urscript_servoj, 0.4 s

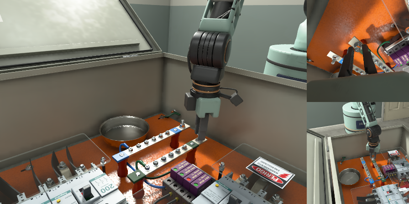R joints 20 63 22 87 -33 37 -127, 637 -59 702, 0 0 -100, 57 82 0, 19. Torso joints 91. Camera 1042 218 1005, -61 -69 -39, -76 65 2
servoj([0.3524, 1.0947, 0.3836, 1.5110, -0.5805, 0.6531, -2.2197])
rq_move(193)
set_torso([0.091])

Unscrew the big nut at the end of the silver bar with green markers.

servoj([0.2705, 1.0713, 0.2579, 1.5120, -0.3974, 0.6124, -1.7428])
